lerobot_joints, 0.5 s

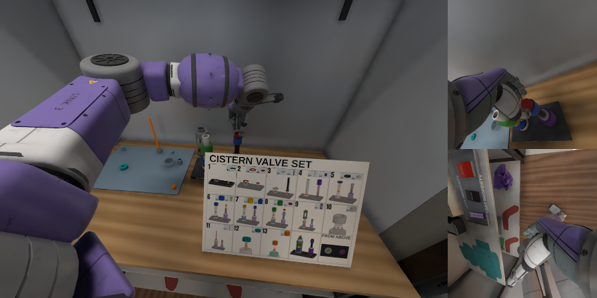R joints -22 30 -10 104 -100 42 -117, 140 -107 677, 11 99 -12, 17 -14 -97, 96, tips 15 -12 123, 21 106 124, 4 106 125, -13 107 122. L joints 130 46 -106 93 62 -89 94, 595 289 1050, -1 5 -100, -68 -73 -3, 33, tips 15 -23 124, 24 -71 125, 6 -71 125, -10 -40 66. Torso joints 443. Base. Head 35 37. Camera 153 49 1340, 65 45 -61, 57 -82 0
{"right_j1.pos": -21.6, "right_j2.pos": 30.0, "right_j3.pos": -9.7, "right_j4.pos": 103.5, "right_j5.pos": -100.0, "right_j6.pos": 42.1, "right_j7.pos": -116.6, "right_grip.pos": 100, "right_thumb_x.pos": 15.0, "right_thumb_y.pos": -12.1, "right_thumb_z.pos": 123.1, "right_index_x.pos": 21.1, "right_index_y.pos": 105.7, "right_index_z.pos": 124.2, "right_middle_x.pos": 4.0, "right_middle_y.pos": 106.4, "right_middle_z.pos": 125.3, "right_ring_x.pos": -12.5, "right_ring_y.pos": 106.7, "right_ring_z.pos": 121.6, "left_j1.pos": 129.9, "left_j2.pos": 46.1, "left_j3.pos": -105.6, "left_j4.pos": 93.5, "left_j5.pos": 61.5, "left_j6.pos": -89.3, "left_j7.pos": 93.8, "left_grip.pos": 34, "left_thumb_x.pos": 15.0, "left_thumb_y.pos": -23.1, "left_thumb_z.pos": 124.5, "left_index_x.pos": 24.0, "left_index_y.pos": -71.3, "left_index_z.pos": 125.1, "left_middle_x.pos": 6.4, "left_middle_y.pos": -71.0, "left_middle_z.pos": 125.4, "left_ring_x.pos": -10.2, "left_ring_y.pos": -40.2, "left_ring_z.pos": 65.7, "t1.pos": 442.6, "forward.pos": 0.0, "left.pos": 0.0, "turn_left.pos": 0.0, "pan.pos": 34.9, "tilt.pos": 37.4}

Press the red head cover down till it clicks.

{"right_j1.pos": -21.7, "right_j2.pos": 30.0, "right_j3.pos": -9.7, "right_j4.pos": 103.6, "right_j5.pos": -100.1, "right_j6.pos": 42.1, "right_j7.pos": -116.6, "right_grip.pos": 100, "right_thumb_x.pos": 14.9, "right_thumb_y.pos": -12.0, "right_thumb_z.pos": 123.1, "right_index_x.pos": 21.1, "right_index_y.pos": 105.6, "right_index_z.pos": 124.3, "right_middle_x.pos": 3.9, "right_middle_y.pos": 106.3, "right_middle_z.pos": 125.3, "right_ring_x.pos": -12.6, "right_ring_y.pos": 106.7, "right_ring_z.pos": 121.6, "left_j1.pos": 129.5, "left_j2.pos": 47.9, "left_j3.pos": -104.4, "left_j4.pos": 93.6, "left_j5.pos": 62.6, "left_j6.pos": -87.5, "left_j7.pos": 93.4, "left_grip.pos": 19, "left_thumb_x.pos": 15.1, "left_thumb_y.pos": -30.9, "left_thumb_z.pos": 124.5, "left_index_x.pos": 24.0, "left_index_y.pos": -63.7, "left_index_z.pos": 125.1, "left_middle_x.pos": 6.4, "left_middle_y.pos": -61.6, "left_middle_z.pos": 125.4, "left_ring_x.pos": -10.2, "left_ring_y.pos": -40.2, "left_ring_z.pos": 65.8, "t1.pos": 442.6, "forward.pos": -0.1, "left.pos": 0.0, "turn_left.pos": 0.0, "pan.pos": 34.9, "tilt.pos": 37.4}
